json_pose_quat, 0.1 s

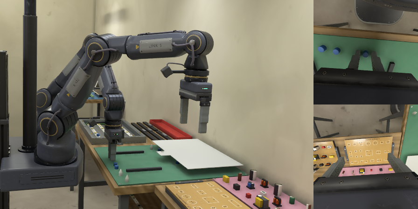R 387 -619 258, 0 0 -100, 0 100 0, 110. L 284 -118 16, 0 0 -100, 1 100 0, 28. Base. Camera -70 -1522 465, 35 92 -15, 94 -35 6
{"right": {"position": [0.387, -0.619, 0.258], "rotation": [0.001, 0.000, -1.000, -0.001], "gripper": 0.110}, "left": {"position": [0.284, -0.118, 0.016], "rotation": [0.001, 0.006, 1.000, 0.001], "gripper": 0.028}, "base": [0.000, 0.000, 0.000]}

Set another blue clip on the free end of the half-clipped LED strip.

{"right": {"rotation": [0.000, 0.000, -1.000, 0.000]}, "left": {"position": [0.284, -0.119, 0.016], "gripper": 0.000}}
